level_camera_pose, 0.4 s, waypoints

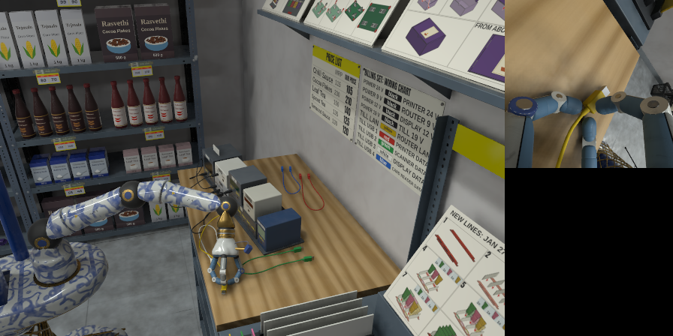R -105 930 969, -3 78 -63, -89 -31 -34, 19, tips 0 -18 132, 15 9 132, -15 9 132. Base. Camera 1790, -1 46 89, 100 2 0
R474733492497578437411469466019t500500500i500500500m500500500 B500500500

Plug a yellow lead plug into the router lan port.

R474732492496572431412465468009t500505500i496498500m504497500
